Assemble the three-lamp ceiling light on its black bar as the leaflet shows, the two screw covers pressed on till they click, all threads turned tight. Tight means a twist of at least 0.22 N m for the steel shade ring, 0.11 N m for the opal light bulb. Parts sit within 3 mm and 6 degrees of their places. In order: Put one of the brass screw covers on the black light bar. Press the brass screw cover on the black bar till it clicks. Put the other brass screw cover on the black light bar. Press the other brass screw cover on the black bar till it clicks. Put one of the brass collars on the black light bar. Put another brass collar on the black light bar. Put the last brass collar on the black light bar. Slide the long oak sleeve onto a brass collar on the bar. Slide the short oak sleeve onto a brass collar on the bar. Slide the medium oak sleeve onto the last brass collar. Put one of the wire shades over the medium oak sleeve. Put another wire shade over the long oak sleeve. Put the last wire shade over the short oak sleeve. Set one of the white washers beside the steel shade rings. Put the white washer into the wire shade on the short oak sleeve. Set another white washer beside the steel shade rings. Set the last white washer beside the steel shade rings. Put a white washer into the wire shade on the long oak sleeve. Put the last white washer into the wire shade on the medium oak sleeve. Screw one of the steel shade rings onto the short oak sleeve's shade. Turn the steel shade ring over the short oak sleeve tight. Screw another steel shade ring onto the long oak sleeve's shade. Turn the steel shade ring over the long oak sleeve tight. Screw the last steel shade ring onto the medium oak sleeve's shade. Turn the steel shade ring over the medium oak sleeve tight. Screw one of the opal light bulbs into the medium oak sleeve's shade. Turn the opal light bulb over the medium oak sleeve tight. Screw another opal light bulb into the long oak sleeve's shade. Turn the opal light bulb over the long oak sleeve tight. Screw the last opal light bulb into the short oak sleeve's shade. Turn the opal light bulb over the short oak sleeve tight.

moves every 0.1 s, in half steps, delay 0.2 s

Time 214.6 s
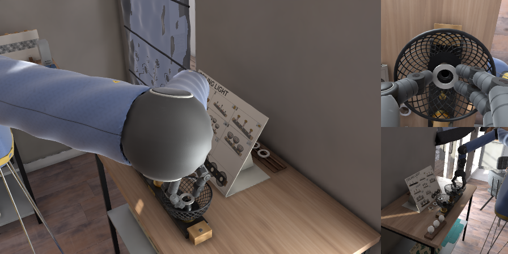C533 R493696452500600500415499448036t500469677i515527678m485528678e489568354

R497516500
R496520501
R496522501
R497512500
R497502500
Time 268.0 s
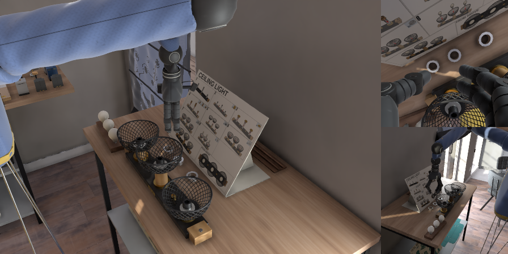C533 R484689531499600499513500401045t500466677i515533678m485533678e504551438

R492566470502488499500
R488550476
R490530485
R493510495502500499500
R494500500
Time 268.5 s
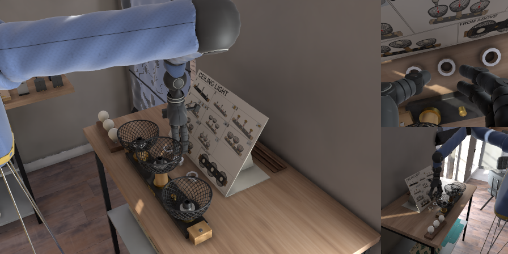C533 R484702525499600500522500402045t500466677i515533678m485533678e506560435

hold
hold
R497516500e499508508
R497534500e500520513
R497544500e502534509
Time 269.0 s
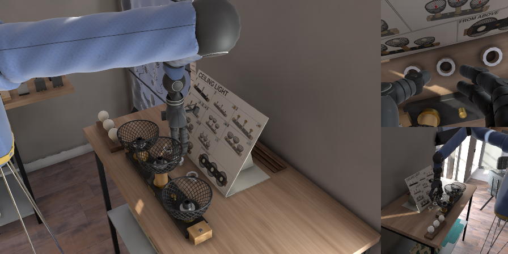C533 R483706525500600500522500402045t500466677i515533678m485533678e506561436

R498544501
R497536500
R497522500
R497510500
hold
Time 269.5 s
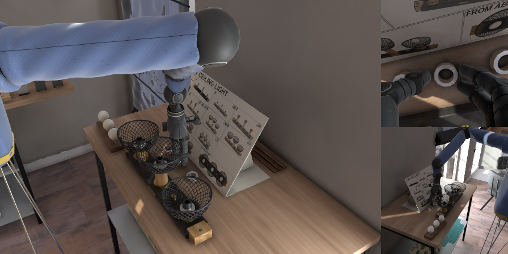C533 R483715525499600500522500403045t500466677i515533678m485533678e507568438

hold
Rt500504500i500496500m500495500
Rt500505500i500495500m500494500
Rt500505500i500495500
Rt500505500i500495500m500494500
Rt500505500i500495500m500494500
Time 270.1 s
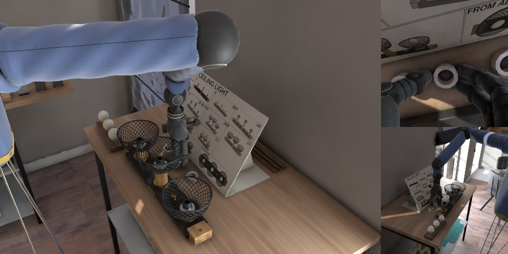C533 R483716524500600500522500402036t500470677i515529678m485528679e507569438

Rt500501500i500495500m500499500
Rt500503499i500498499m500497499
Rt500506498i500497499m500495498
Rt500508497i500496498m500494498
Rt500506498i500497499m500496498
Rt500507499i500496499m500495499
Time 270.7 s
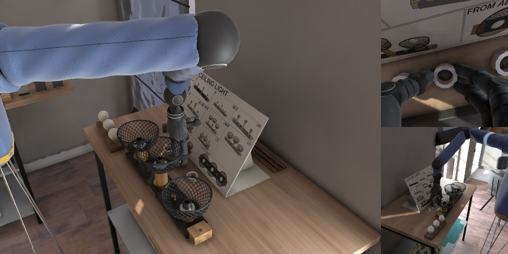C533 R483716524500600500522500402032t500472676i515527678m485526678e507569438

Rt500506499i500495499
hold
R498494501t500507498m500494498
R503480500
R510460499
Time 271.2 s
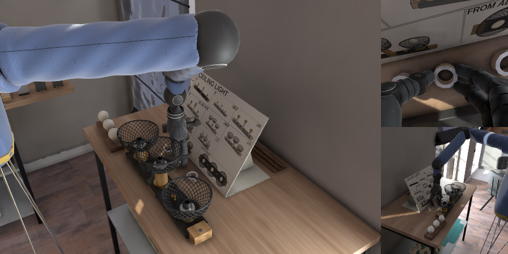C533 R483715525500600500522500402032t500472677i515527678m485526679e507568438

R523438493
R535422486
R541416468i500494498e497442444
R542416451t500509497m500493498
R537422433499500498500
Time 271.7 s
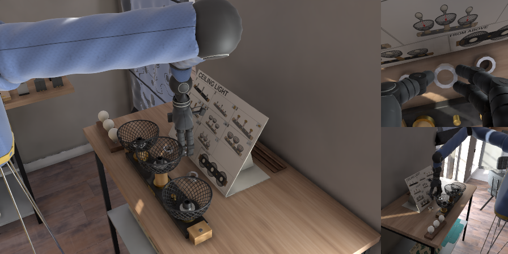C533 R491699520500600501522501403032t500472677i515527678m485526678e506557428

R533432422
R528442413497492500500
R521452405498482501500e482470399
R514462400498466501500e478474398
R509468397497452500500e475484397
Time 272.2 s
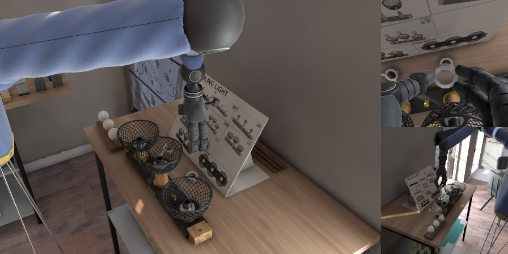C533 R500682498500600501529501404032t500472677i515527678m485526678e502545402

R499482395499444498500e471494396
R491496394499444498500e469508397
R479512396497444500500e471544393
R470528401497444500500e469560394
R468544414497452500500e471572406
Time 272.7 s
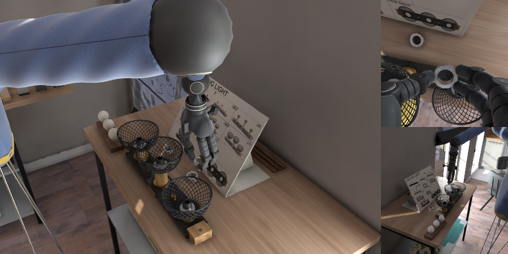C533 R499680466500600501576500435032t500472677i515527678m485526678e494547371

R468552432498462501500
R471552457498478501500
R479542479499492498500
R489522494
R494504500
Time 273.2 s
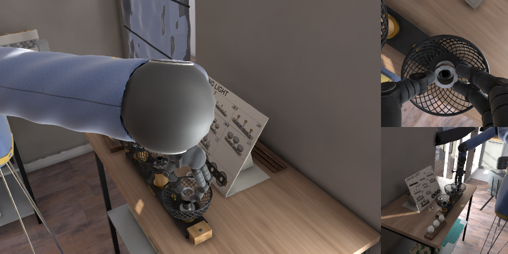C533 R492693452500600500589500455032t500472677i515527678m485526678e489560356

hold
hold
R497498500
R499502498
R497504497e495520488
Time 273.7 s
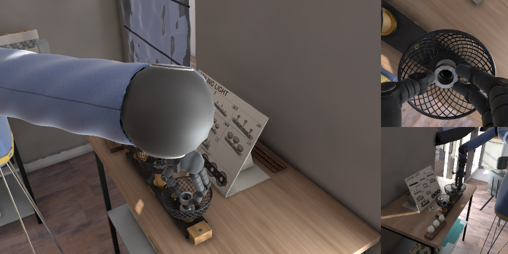C533 R492694452500600500589500454032t500472677i515527678m485526678e489561356

R497506497e494526484
R499508498e496522490
R498508501e499516496
R496506501
R496506501
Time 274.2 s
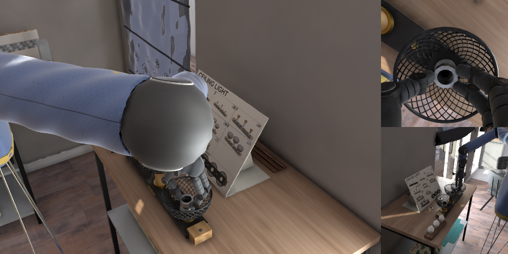C533 R492696452500600500589500454032t500472677i515527678m485526678e489565355

R497506500
R497506500
R497504500
R496504501
R496506501
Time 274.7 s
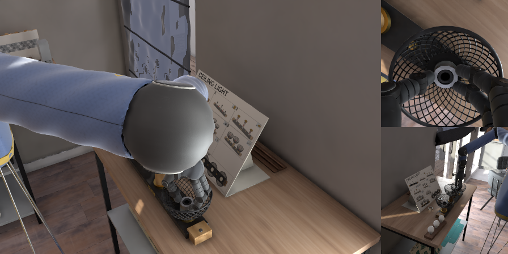C533 R492699452500600500589500454032t500472677i515527678m485526678e489566355

R497504500
R497496500
hold
hold
hold
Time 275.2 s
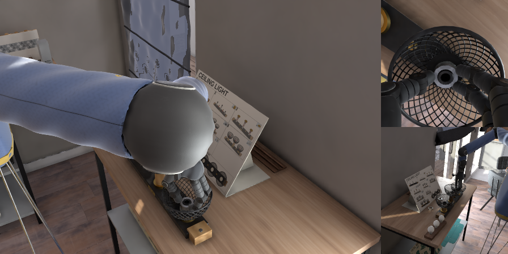C533 R492699452500600500589500454031t500472676i515527678m485525678e489566355

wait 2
R497498500500540500500t500510497i500491498m500492498
R497500500500580500500t500511497
R497500500500592500500e498508494
R497500500500594500500
R497500500500596500500
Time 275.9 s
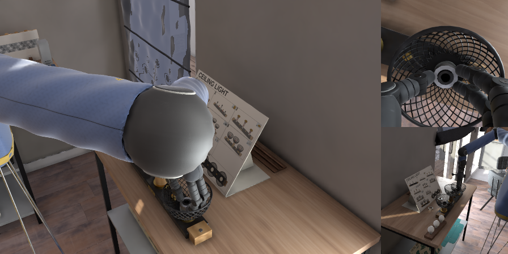C533 R492699452500600500551500414031t500472676i515527678m485525678e489568355

R497500500500594500500e498510494
R497500500500592500500
R497500500500594500500e498508494
R497500500500594500500
R497500500500594500500e499506498
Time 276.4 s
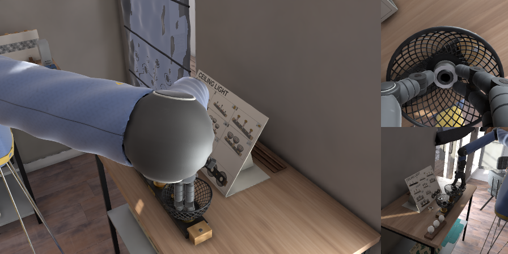C533 R493699452500600500464500407031t500472677i515526678m485525678e489570354

R496500498500594500500
R496500498500594500500
R496500498500594500500
R496500498500594500500e499504498
R496500498500594500500
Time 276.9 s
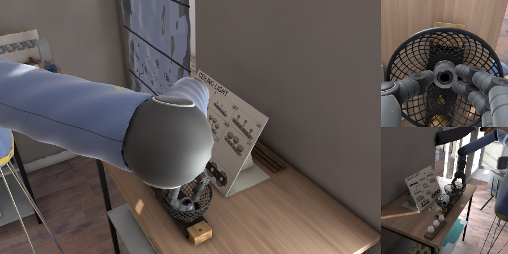C533 R493699452500600500408500461031t500472677i515526678m485525678e489572353

R496500498501594502500
R496500498501594502500e496510495
R496500498498594501500
R496500498498594501500
R496500498501594502500
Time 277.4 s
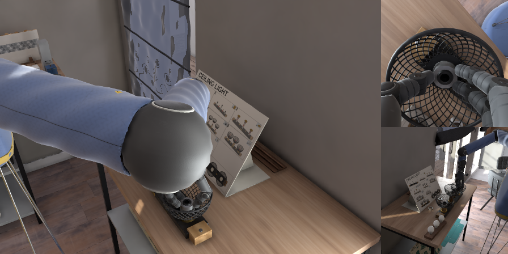C533 R493699452500600500412500548031t500472677i515526678m485525678e488573353

R496500498501594502500
R494502500500594500500
R494500500500594500500e502498499
R494500500500594500500
R494500500501594502500
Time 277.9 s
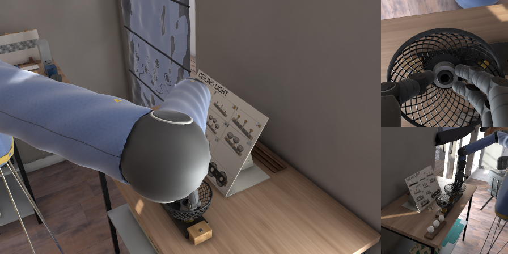C533 R493699452500600500483500598031t500472676i515527678m485525678e488575352

R494500500501594502500e496506493
R494500500500594500500
R496500501500594500500
R496502501501594502500e496506493
R496502501500588500500t500508497i500493498m500494498
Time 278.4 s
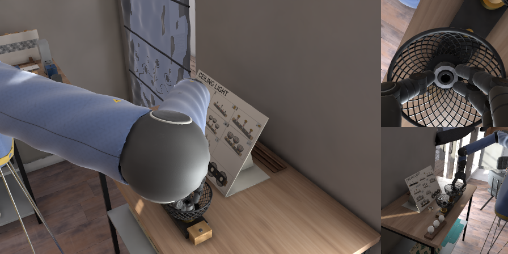C533 R493699451500600500566500575031t500473676i515527678m485525678e487576351

R496500501500554500500t500503499i500498499m500498499
R496500501500518500500t500499500i500501500m500501500
Rt500498500i500502500m500502500
R496500501500494500500t500496500i500503500m500503500
R496500501500462500500t500496500i500504500m500504500
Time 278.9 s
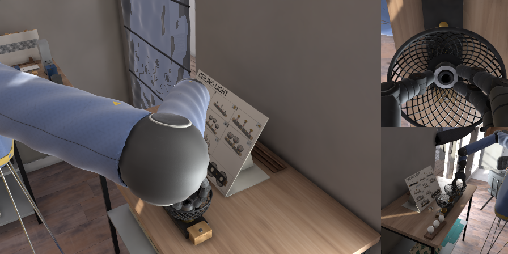C533 R492700451500600500591500542034t500471676i515529678m485527678e487576351

R497498500500426500500e497496497
R497498500500408500500i500501500m500502500
R498496501500406500500
R498496501499406498500e502496499
R500496500500406497500
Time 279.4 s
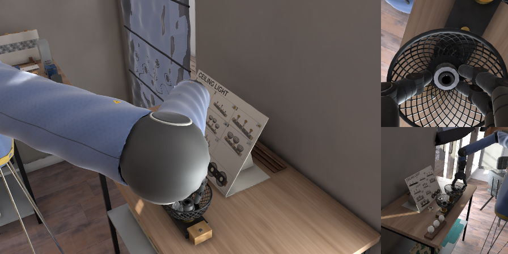C533 R492700451499600500547500589042t500467676i515532678m485531678e487576352

R498498501500408500500e498494494
R497498500500408500500
R498496501499406498500
R498498501499406498500e501496502
R500498503500408500500
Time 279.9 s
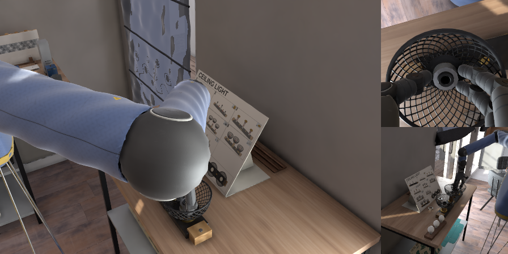C533 R493700451500600500460500591042t500467676i515532678m485531678e488575352

R500496503500408500500e500492500
R497498500499406498500
R497496503499408498500
R497496503500408500500e499498498
R497498503500408500500
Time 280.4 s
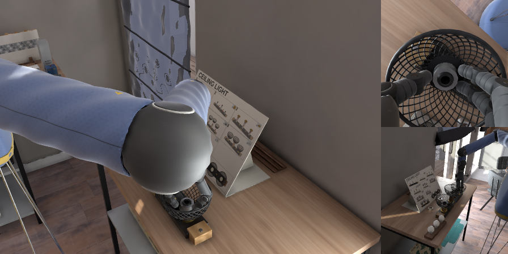C533 R493700452500600500401500517042t500467676i515532678m485531678e488573353

R497498503500406500500e500496500
R497496503502406499500
R497496503500408497500e499496498
R496498501499408498500
R496498501500408500500e499496498
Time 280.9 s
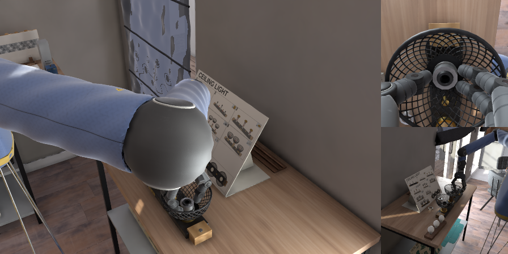C533 R493700452500600500420500440042t500467676i515532678m485531678e489571354

R496498501500406500500
R496496501499406498500e500494500
R496496501499408498500
R496496501500408500500e499492498
R496498501500406500500
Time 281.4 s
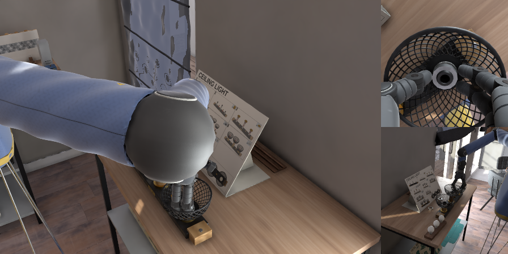C533 R493700452500600500496500400042t500467676i515532678m485531678e489569355

R496498501500406500500
R496498498500408500500t500505500i500495500m500495500e497496497
R496496498500406500500
R496496501500414500500m500495500
R496498501500446500500t500499500i500495500m500495500
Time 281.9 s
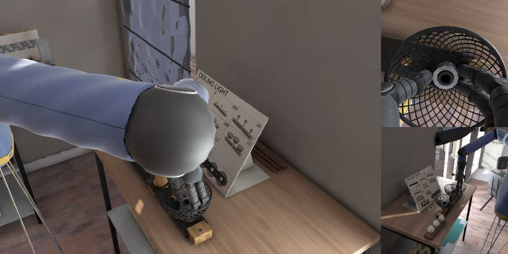C533 R492700452500600500576500435036t500470677i515529678m485528678e489567355

Ri500499500m500495500
Rt500504499i500496499m500498499
Rt500509498i500494498m500495498
Rt500513496i500491497m500493497
R497496503500506500500t500510497m500492498
R497496503500540500500t500510497i500490497e499502498
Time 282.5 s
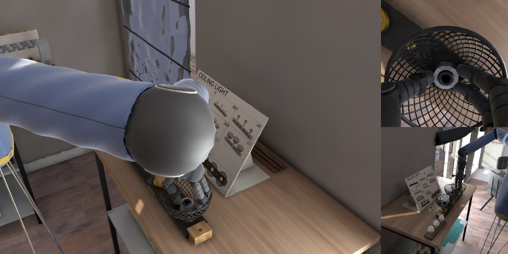C533 R492700452500600500589500454032t500473676i515529678m485525678e489567355

R497496503500576500500m500492498
R497496503500590500500e498506494
R497496503500594500500
R497496503500594500500
R496496501500594500500e496510493
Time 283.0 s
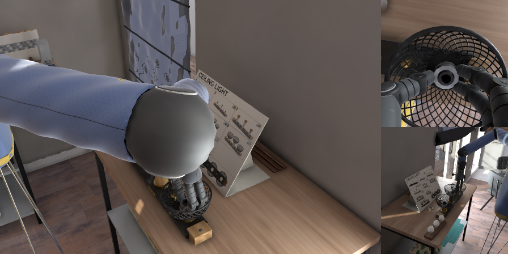C533 R492700452500600500535500406031t500473676i515528678m485525678e490568355

R496498501500594500500
R496498501500594500500e498502494
R496496501500594500500
R496496501500592500500
R496498501500594500500
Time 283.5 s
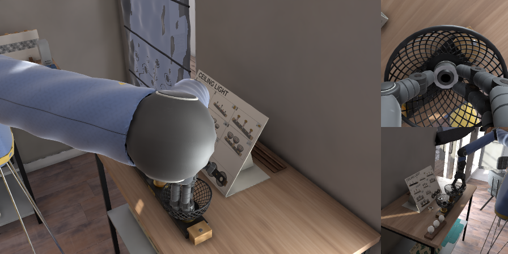C533 R492700453500600500448500415031t500472676i515528678m485524678e489570355

R497498500500594500500e497508497
R497496500500592500500
R497498500500592500500
R497498500500594500500
R496498498500594500500i500493499m500495499e497502497
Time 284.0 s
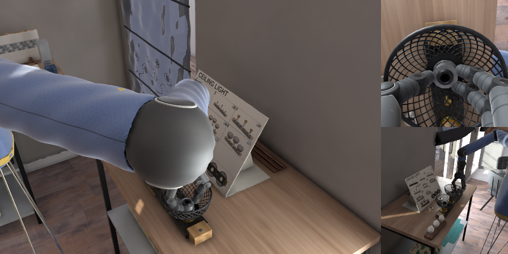C533 R493701453500600500402500478031t500472676i515527677m485523677e489573354

R494498500500592500500
R494498500501592502500
R494498500501594502500
R494498500498594501500
R494498500498592501500
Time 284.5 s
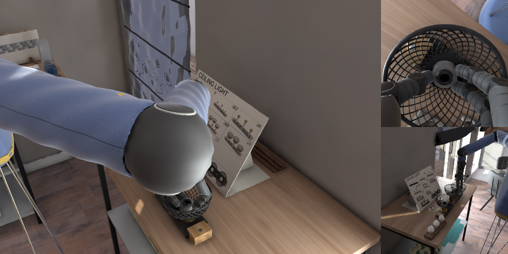C533 R493701452500600500423500563031t500471677i515526678m485523678e488574353

R494498500501594502500e498498494
R493498498501594502500
R492498499500594500500
R493498501500594500500e498508494
R493498501501592502500
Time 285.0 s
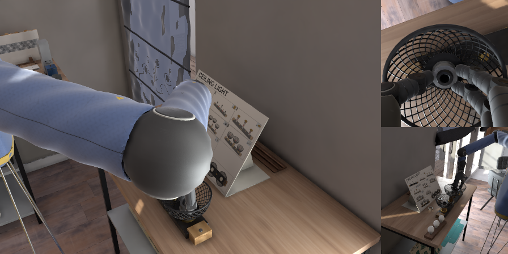C533 R493701452500600500502500600031t500471676i515527678m485523678e488576353

R491498502501592502500e496504493
R491498502500592500500e498504494
R493498504500594500500e498508494
R493498504500588500500t500509497i500494498m500496498e496508490
R493498504500554500500t500503499i500498499m500499499e498506494
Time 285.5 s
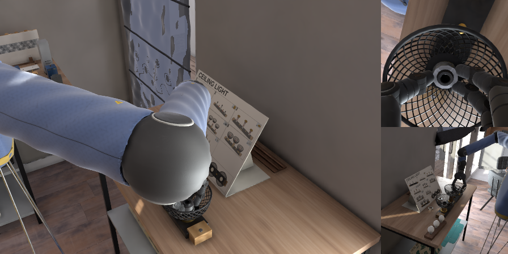C533 R493701451500600500584500555031t500472676i515527678m485523678e488576352

Rt500499500i500501500m500501500
R492498507t500497500i500502500m500501500
R492498507500492500500t500496500i500503500m500503500
R494498502500460500500t500496500i500503500m500502500
R497498500500424500500m500501500
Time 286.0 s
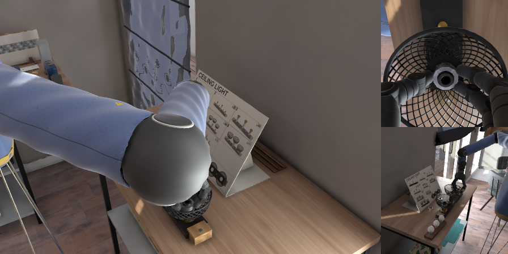C533 R492701452500600500591500542037t500469676i515530678m485527678e488577352

R497496500500408500500t500499500e498494494
R497496500500406500500
R497496500500406500500t500501500m500499499
R500498500500406500500m500501500e499494496
R500498500500406500500
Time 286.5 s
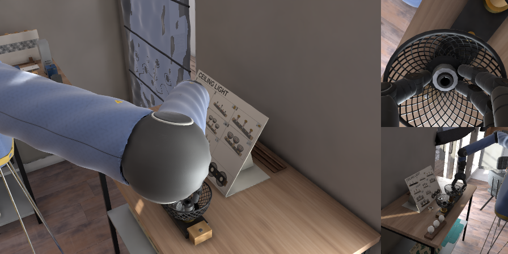C533 R492701452500600500531500595041t500467676i515532678m485529678e488576352

R498496501499406498500m500502500
R498496501499408498500m500502500e501496502
R498496501499408498500
R500496503500406500500e500496500
R498498501500406500500
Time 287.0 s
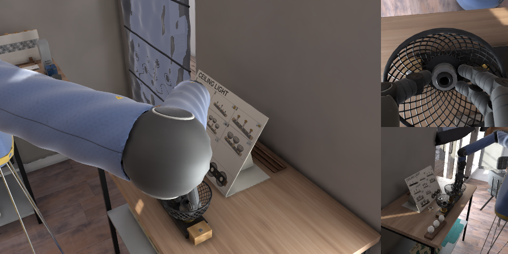C533 R493701452500600500445500584041t500467676i515532678m485531678e488574353

R498498501499408498500e501492502
R497496503499406498500t500499500
R498496504500406500500
R496498501500408500500e499496498
R497496500502408499500
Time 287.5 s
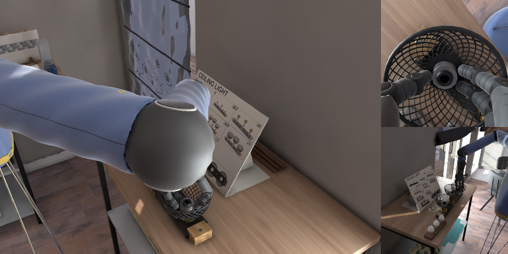C533 R493701452499600499400499500042t500467676i515532678m485531678e489573354

R497496503500406500500
R497496503499406498500e501492502
R497496503499406498500
R496496501500408500500
R496498501500408500500e498496494
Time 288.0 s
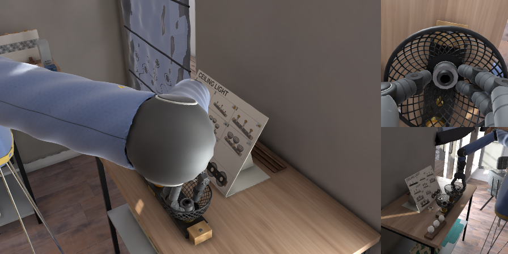C533 R493700453500600500431500428042t500467676i515532678m485531678e490571355

R496498501500406500500
R496498501500406500500
R496498501500408500500e499496498
R496496501502408499500
R496496501500408497500
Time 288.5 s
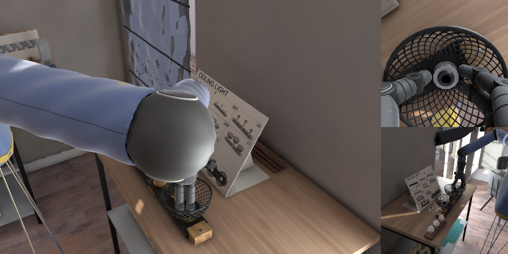C533 R492701453500600500514500401042t500467676i515532678m485531678e490569356

R496496498499406498500t500505500i500495500m500495500e499494498
R494496500500406500500
R496496501500412500500i500495500m500495500e497496497
R497496503500446500500t500505500i500499500m500501500
Rt500501499i500498499m500498499
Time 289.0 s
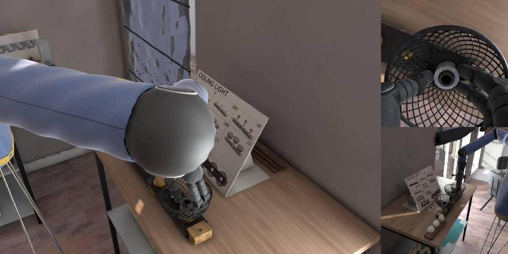C533 R492700452500600500587500451035t500471677i515528679m485528679e489567355

Rt500505498i500495498m500495498
Rt500508497i500491497m500490497
R497496500500506500500t500510497m500490497
R497496500500540500500m500490498
R497496503500576500500e498508494
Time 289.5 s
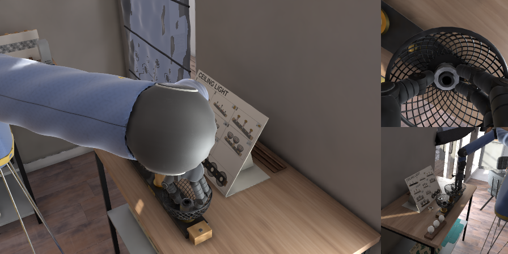C533 R492701452500600500588500452033t500472676i515527678m485528678e490567356

R497496503500590500500
R497496503500594500500e499504496
R496496501500594500500
R496498501500594500500
R497496500500594500500e496506493
